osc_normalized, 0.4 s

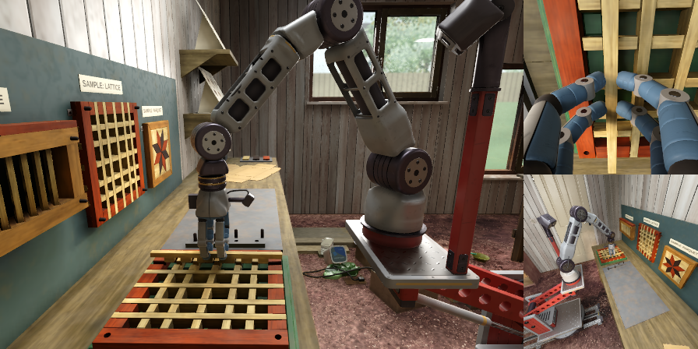R 768 187 922, -1 1 -100, 2 100 1, 8, tips 19 -11 146, 18 13 146, -18 13 146, -18 -12 146. Camera 657 808 1245, 1 -97 -23, -100 -1 0

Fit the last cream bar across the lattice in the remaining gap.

[0.007, 0.000, -0.073, 0.001, -0.007, 0.020, 1.00, 0.000, 0.019, -0.013, 0.000, -0.033, -0.020, 0.000, -0.032, -0.019, 0.000, 0.025, -0.019]
